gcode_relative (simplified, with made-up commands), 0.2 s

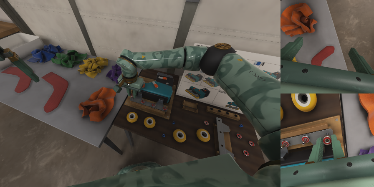R 486 -20 880, 0 -1 -100, 50 87 0, 21. L 398 320 1108, 0 0 -100, -45 89 0, 110. Base. Camera 160 -12 1315, 60 -10 -80, -16 -99 0

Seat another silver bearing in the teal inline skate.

T1 G91 G1 X-0.5 Y0.3 Z-6.7 A0.0 B0.0 C0.0 S0.0
